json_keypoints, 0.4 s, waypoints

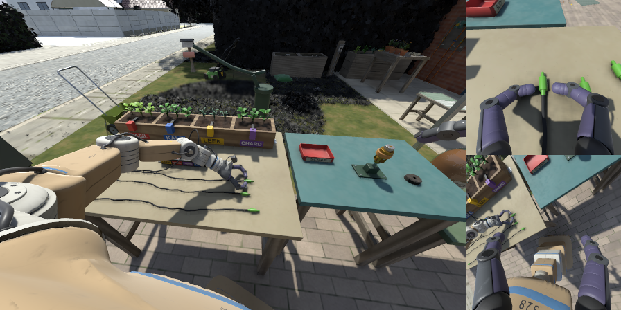R 360 -178 1218, 37 24 -90, -13 -94 -31, 126, tips 0 -74 146, 0 74 147. L 509 192 810, 32 -76 -57, -92 -39 0, 24, tips 0 21 130, 0 -20 130. Base. Head 29 42. Camera 96 40 1359, 65 35 -67, 48 -88 0
{"right": {"points": [315.2, -207.8, 1325.3, 369.6, -109.7, 1240.6, 350.1, -247.2, 1195.0], "thumb": [0.0, -74.4, 146.1], "index": [0.0, 73.6, 146.7]}, "left": {"points": [470.5, 282.8, 878.6, 488.6, 183.3, 810.3, 529.5, 200.8, 810.1], "thumb": [0.0, 20.9, 130.2], "index": [0.0, -20.2, 130.4]}, "base": [0.0, 0.0, 0.000], "head": [0.498, 0.733]}

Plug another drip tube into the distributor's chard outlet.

{"right": {"points": [314.9, -206.8, 1325.4, 369.4, -108.7, 1240.8, 350.0, -246.1, 1195.1]}, "left": {"points": [471.5, 279.3, 870.2, 489.8, 180.1, 801.5, 530.9, 197.6, 801.7], "thumb": [0.0, 21.4, 130.2], "index": [0.0, -20.4, 130.3]}, "base": [0.1, -0.1, 0.000]}
